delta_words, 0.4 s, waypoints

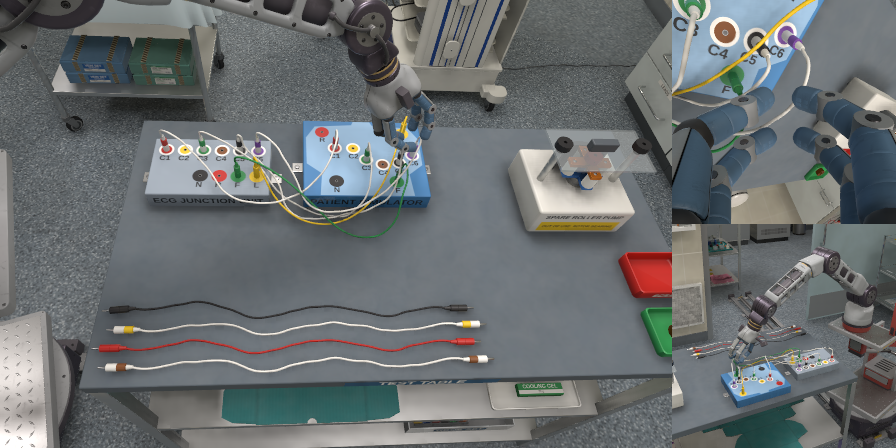R 184 618 605, 49 87 -1, 73 -40 55, 12, tips 18 -14 147, 18 14 147, -18 15 147, -18 -14 147. Base. Camera 767, 6 84 55, 100 -8 0

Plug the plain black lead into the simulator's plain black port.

R right 14 up 5 near 53 tipaway 15 cw 19 tipright 6 close 1t500500500i500500500m500500500r500500500 B500500500
